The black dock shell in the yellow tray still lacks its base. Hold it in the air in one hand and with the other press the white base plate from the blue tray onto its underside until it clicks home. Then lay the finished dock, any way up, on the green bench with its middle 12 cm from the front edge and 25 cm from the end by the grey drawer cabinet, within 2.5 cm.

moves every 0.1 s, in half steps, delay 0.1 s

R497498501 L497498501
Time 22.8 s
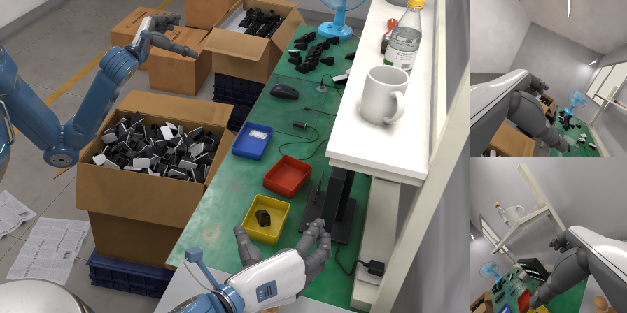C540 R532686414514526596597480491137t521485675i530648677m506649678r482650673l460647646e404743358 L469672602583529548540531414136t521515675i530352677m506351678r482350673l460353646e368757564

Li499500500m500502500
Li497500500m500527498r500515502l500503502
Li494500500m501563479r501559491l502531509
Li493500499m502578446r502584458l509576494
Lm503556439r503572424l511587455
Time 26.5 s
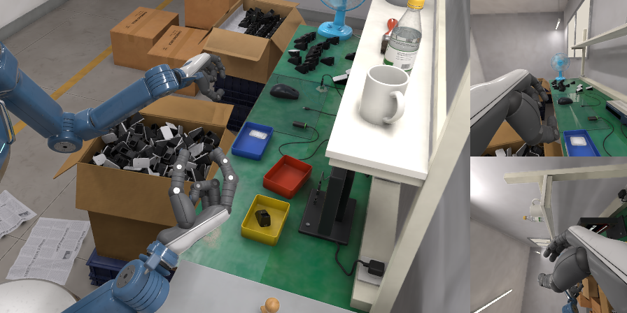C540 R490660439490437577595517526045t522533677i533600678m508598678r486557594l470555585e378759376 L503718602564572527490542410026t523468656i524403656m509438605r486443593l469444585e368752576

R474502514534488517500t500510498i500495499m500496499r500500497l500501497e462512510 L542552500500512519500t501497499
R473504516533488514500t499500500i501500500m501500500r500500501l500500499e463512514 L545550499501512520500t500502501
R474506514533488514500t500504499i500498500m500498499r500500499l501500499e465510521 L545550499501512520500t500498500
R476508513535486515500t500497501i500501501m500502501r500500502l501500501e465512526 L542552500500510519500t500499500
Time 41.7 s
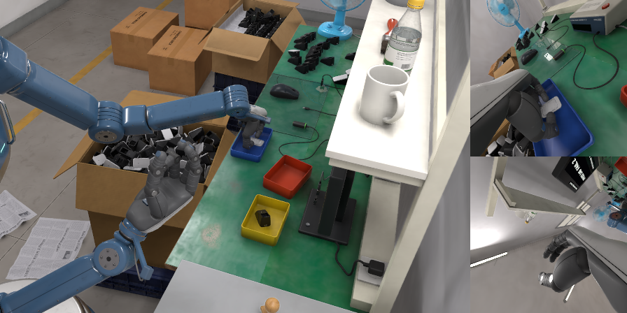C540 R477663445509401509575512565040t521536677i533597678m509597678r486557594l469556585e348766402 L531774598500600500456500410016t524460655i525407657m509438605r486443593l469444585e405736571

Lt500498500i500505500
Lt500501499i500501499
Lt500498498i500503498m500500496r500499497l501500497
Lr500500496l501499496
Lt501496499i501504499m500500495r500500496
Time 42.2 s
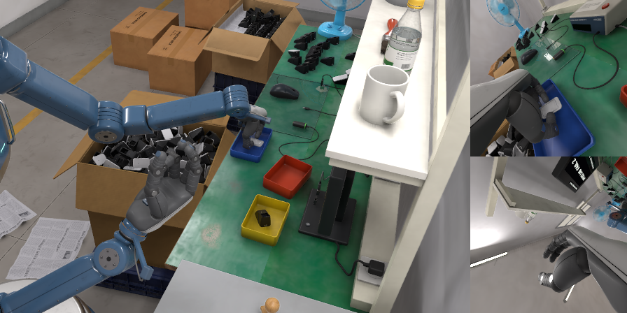C540 R477663445509401509575512565040t521536677i533597678m509597678r486557594l469556585e348766402 L531774598500600500456500410016t524461655i525409656m509438604r486443593l470444584e405736571

L498496499m500500495r500500496l501499496
Lr500500496
Li500504499m500500496r500499496l501499497
Lm500500496r500499496l500499497
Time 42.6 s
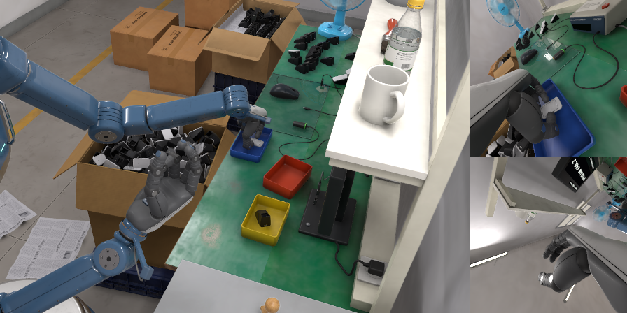C540 R477663445509401509575512565040t521536677i533597678m509597678r486557594l469556585e348766402 L531774598500600500456500410016t524461655i525409656m509438598r486443587l470443579e405736571

hold
Lm500499496r500499497l500499497
L499494497
L499486497r499498498
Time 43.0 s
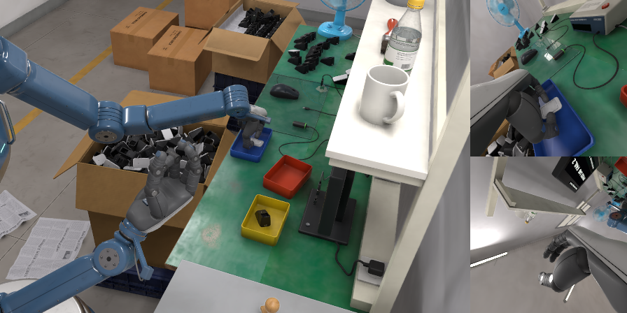C540 R477663445509401509575512565040t521536677i533597678m509597678r486557594l469556585e348766402 L531774598500600500456500410016t524461655i525409656m509438593r486442583l469442576e405736571

L499474497
L498462499500502500500
L498450499
L498438499500504500500
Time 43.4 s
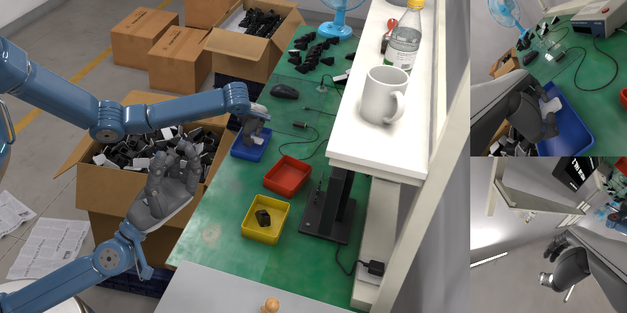C540 R477663445509401509575512565040t521536677i533597678m509597678r486557594l469556585e348766402 L531770598500600500455500411016t525461655i524409657m509437592r486441582l469441574e406735572

L497420490500506500500
L491404478501510498500
L485398458499514497500
L476404438499518496500e502496507
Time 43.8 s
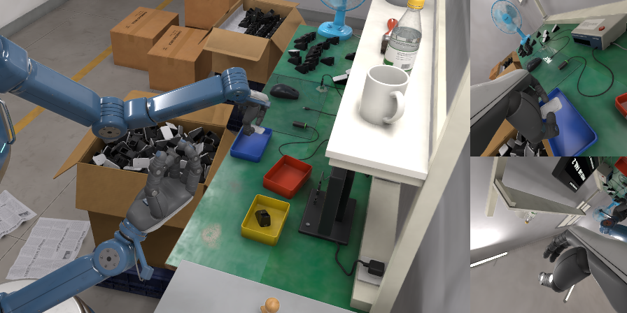C540 R477663445509401509575512565040t521536677i533597678m509597678r486557594l469556585e348766402 L530756597501600500452501412016t525461655i524409657m509437592r486441582l469441574e408733574

L470414423499522496500
L469422416499524496500
L468424412499524496500
L468426412499524496500
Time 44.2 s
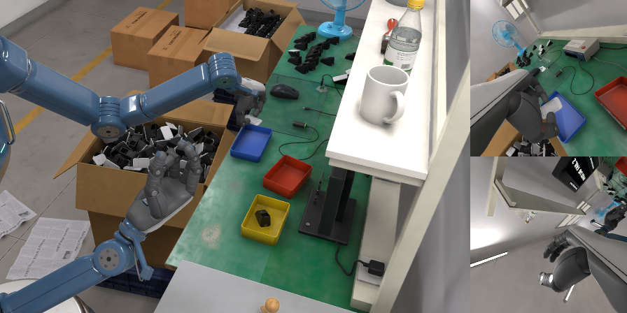C540 R477663445508401509575512565040t521536677i533597678m509597678r486557594l469556585e348767402 L525738583505600500440504420016t525461655i524409657m509437592r486441582l469441574e407734574

L468426412499524496500
L468424412499524496500
L468424412499526496500e517492489
L467426409498526495500e519490488
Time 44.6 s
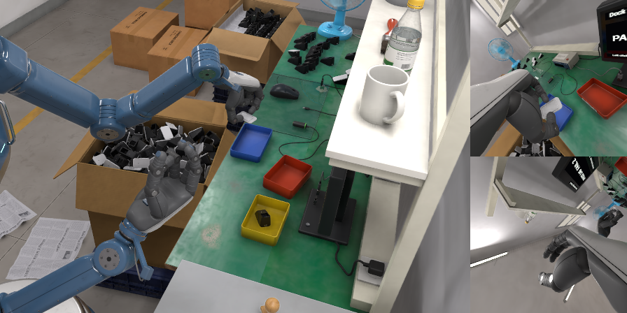C540 R477663445508401509575512565040t521536677i533597678m509597678r486557594l469556585e348767402 L519723566510599500428507431016t525461655i524409657m509437592r486441582l469441574e407734572

L468426412498524495500
L468424412498524495500
L468422412499526496500
L468424412499526496500
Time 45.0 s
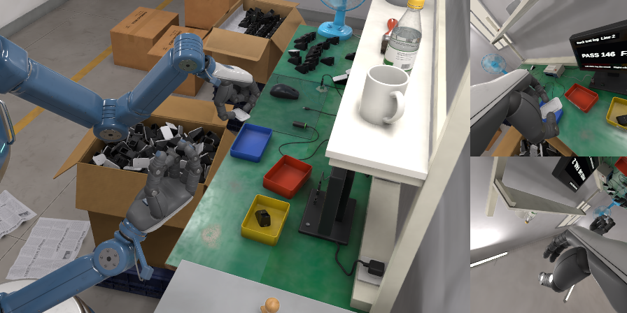C540 R477663445508401509575512565040t521536677i533597678m509597678r486557594l469556585e348766402 L513709549515599498418511444016t525461655i524409657m509437592r486441582l469441574e411732569

L469428414499524496500
L473434422498520495500e535468498
L475436429498520495500e534440548
L473434427499522496500e535418574
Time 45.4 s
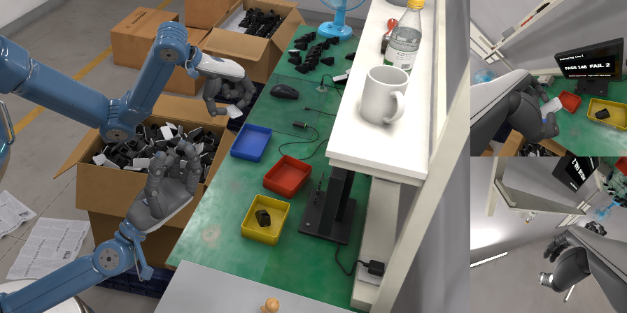C540 R477663445509401509575512565040t521536677i533597678m509597678r486557594l469556585e348766402 L508695532518598496411515458016t525461655i524409657m509437592r486441582l469441574e418728566

L470432425499522496500e538412565
L477450445497516497500e528440536
R497498497 L488476474
hold
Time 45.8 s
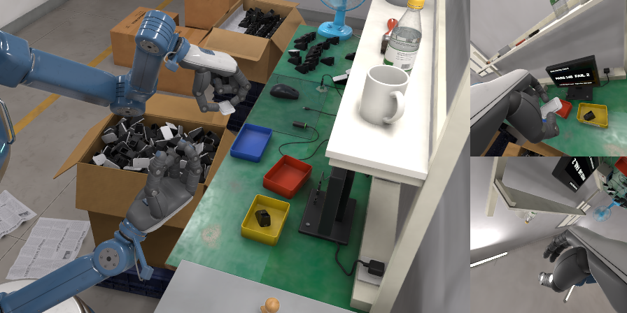C540 R477663445509401509575512565040t521536677i533597678m509597678r486557594l469556585e348766402 L503683519522597495407519469016t525461655i524409657m509437592r486441582l469441574e425712578

Lt499496498r500499499
hold
hold
hold
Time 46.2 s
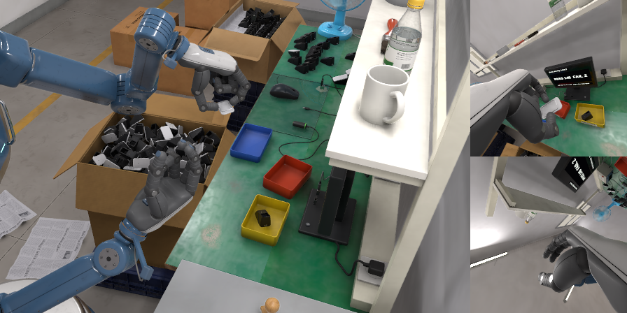C540 R477663445509401509575512565040t521536677i533597678m509597678r486557594l469556585e348767401 L503683518521598493406518470016t524461655i524409657m509437592r486440581l469441574e425712578

L498498495
hold
hold
hold
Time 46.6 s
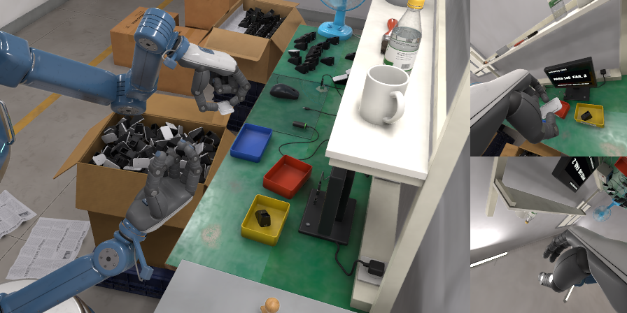C540 R476663445509401509575512565040t521536677i533597678m509597678r486557594l469556585e348767401 L503683518521598493406518470016t524461654i524409657m509437592r486440581l469441574e425712578

L487468466501510498500e519468505
L473438433500520494500e537442505
L466420411501524492500e548428496
L466424411500524494500e547436483
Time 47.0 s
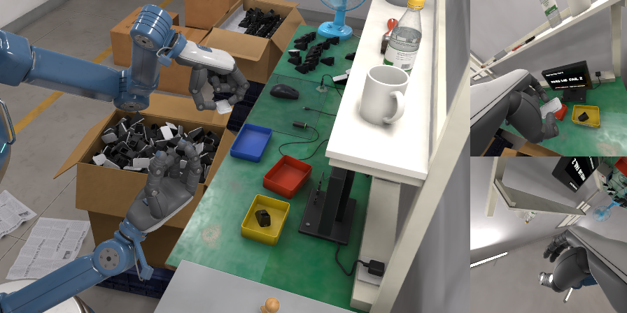C540 R477663445509401509575512565040t521536677i533597678m509597678r486557594l469556585e348766401 L501677512522597492405520476016t523461654i524409657m509437592r486440581l469441574e429707578

L468422412500524494500e546422489
L467422414498526493500e540406506
L467424414498526493500e536388519
L466424413499528496500e530380522
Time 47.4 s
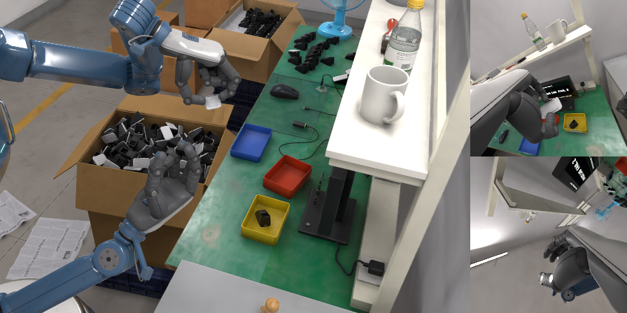C540 R477663445509401509575512565040t521536677i533597678m509597678r486557594l469556585e348766402 L495662494526596490404525492016t523461654i524409657m509437592r486440581l469441574e438690577

L464428411501532498500e525376520
L467432409500536500500e516376514
L469444414501540504500e512404502
Re506498502 L473452422502540507500e514440484
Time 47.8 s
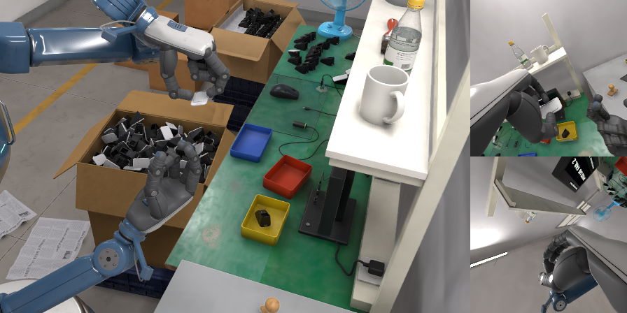C540 R476663445509401509575512565040t521536677i533597678m509597678r486557594l469556585e348767402 L489649476525596487405527513016t523461654i524409657m509437592r486440581l469441574e444665580

L478470432503540510500
L483480441504540512500
L486488446504538512500
L485492452506538513500
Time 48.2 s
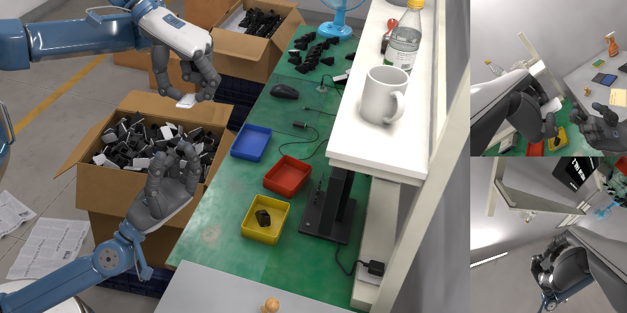C540 R477663445509401509575512565040t521536677i533597678m509597678r486557594l469556585e348766402 L484643462515598485410520539016t523461654i524409657m509437592r486440581l469441574e448655574

L485496454506538513500
L487496455506536513500
L487500453508536513500
L487504455508534513500
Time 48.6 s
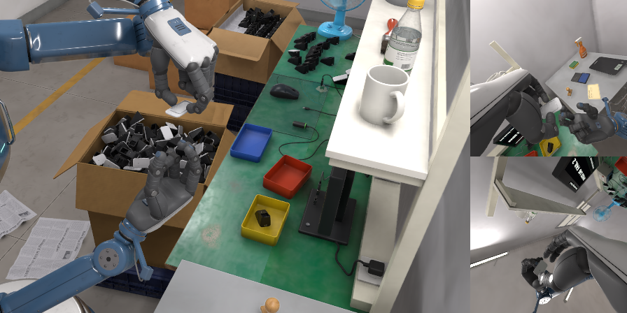C540 R476663445509401509575512565040t521536677i533597678m509597678r486557594l469556585e348766402 L481642453502599489422509562016t523461654i524409657m509437592r486440581l469441574e451654566

L487526466505524510500
L490546480501514504500
L492550493
L494534500
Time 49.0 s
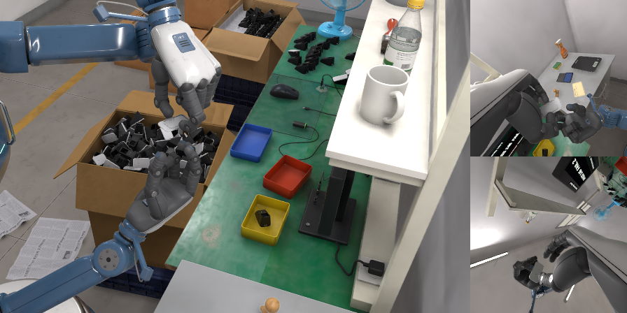C540 R477663444509401509575512565040t521536677i533597678m509597678r486557594l469556585e348766402 L479647446494600494434501575016t523461654i524409657m509437592r486440581l469441574e453656559

L496516501
hold
Lt501496499
hold
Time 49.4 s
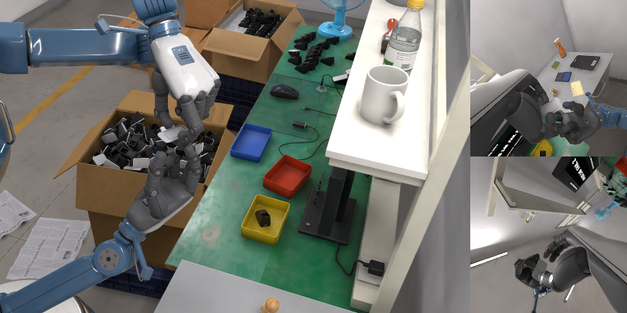C540 R476663445509401509575512565040t521536677i533597678m509597678r486557594l469556585e348766402 L478652446494600493434501576016t523461654i524409657m509437592r486440581l469441574e452660560

hold
hold
R497498501
R497498503 L497498503
hold
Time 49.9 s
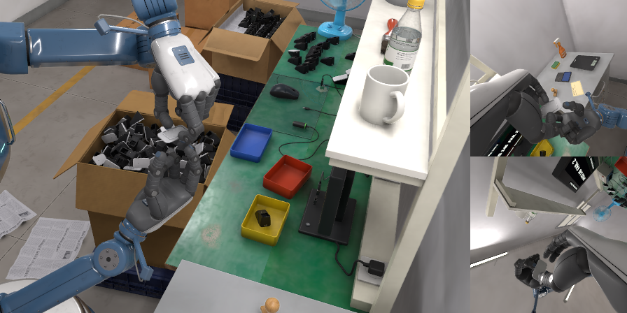C540 R477663445509401509575512565040t521536677i533597678m509597678r486557594l469556585e348766402 L478652446494600493434501575016t524461655i524409657m509437592r486440581l469441574e452660560

hold
hold
L497506501
L496516501499502502500
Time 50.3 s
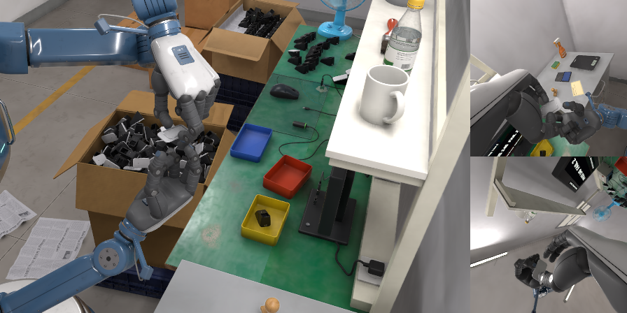C540 R476663445509401509575512565040t521536677i533597678m509597678r486557594l469556585e348766402 L478652446494600493434501575016t524461655i524409657m509437592r486440581l469441574e452660561

L496524501
L494524498497502501500
L495518496
L494512494
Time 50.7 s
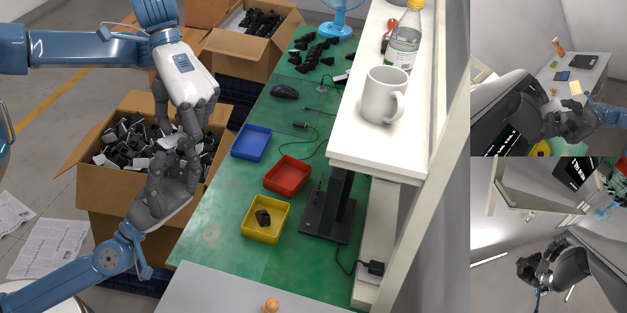C540 R476663445509401509575512565040t521536677i533597678m509597678r486557594l469556585e348766402 L478657446493599492435502576016t524461655i524409657m509437592r486440581l469441574e451663562

L496506494
L496504494
hold
hold
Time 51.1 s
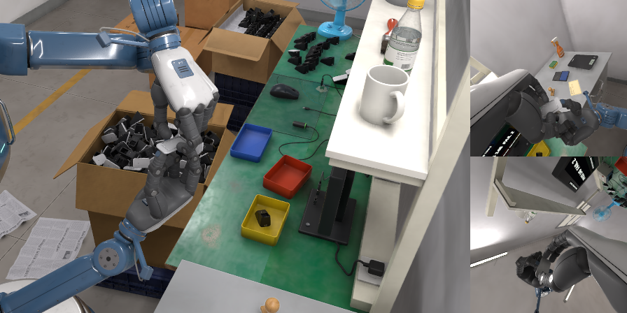C540 R476663445509401509575512565040t521536677i533597678m509597678r486557594l469556585e348766402 L477659445493599492435502576016t524461655i524409657m509437592r486440581l469441574e451665561

hold
L496498499
L495500496
hold
hold
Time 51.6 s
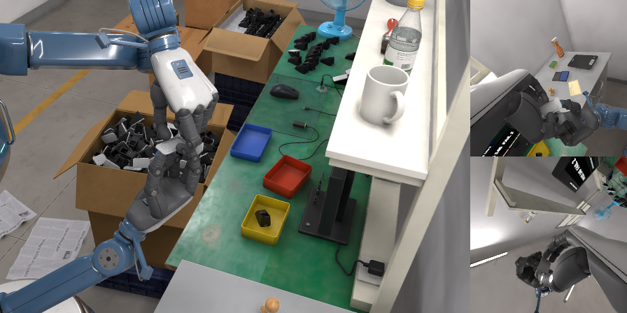C540 R476663445509401509575512565040t521536677i533597678m509597678r486557594l469556585e348766402 L477659444493599492435502576016t524461655i524409657m509437592r486440581l469441574e451665561

L498498499
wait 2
L498500499
L499502497
hold
